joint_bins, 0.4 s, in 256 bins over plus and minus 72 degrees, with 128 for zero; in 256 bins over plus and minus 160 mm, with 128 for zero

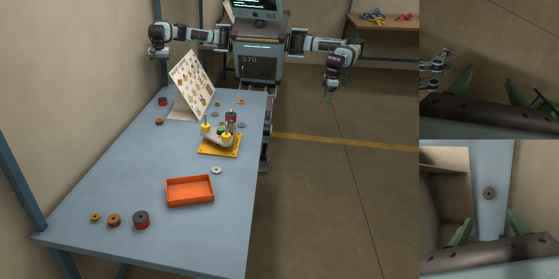R joints 140 48 -99 54 97 -104 -12, 601 -481 208, -1 -1 -100, 30 -95 1, 74. L joints 135 75 -104 105 -86 90 -48, 465 442 79, 0 0 -100, 98 22 0, 74. Torso joints 372. Base. Camera 2021 228 774, -80 -24 -56, -28 96 -1

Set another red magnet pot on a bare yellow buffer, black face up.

113 130 123 131 129 148 129 172 128 128 128 128 128 128 128 171 127 128 128 128
